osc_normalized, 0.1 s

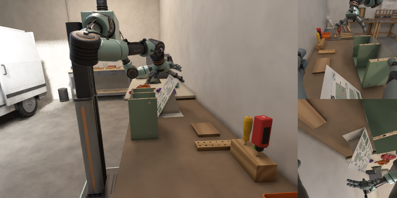R 390 -214 305, 30 57 -77, -89 46 0, 126, tips 0 -96 131, 12 95 133, -12 95 133. L 460 81 341, -19 -96 -22, -98 20 -3, 126, tips 0 88 138, 12 -86 140, -12 -86 139. Base. Camera 234 -1157 458, 6 97 -25, 100 -7 -4

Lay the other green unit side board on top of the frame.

[0.000, 0.000, 0.000, 0.000, 0.000, 0.000, -1.00, 0.000, 0.000, 0.000, 0.000, 0.000, 0.000, 0.000, 0.000, 0.000, -0.067, 0.037, -0.056, 0.105, -0.030, 0.009, -1.00, 0.000, 0.000, 0.000, 0.000, 0.000, 0.000, 0.000, 0.000, 0.000, 0.000, 0.000, 0.000]
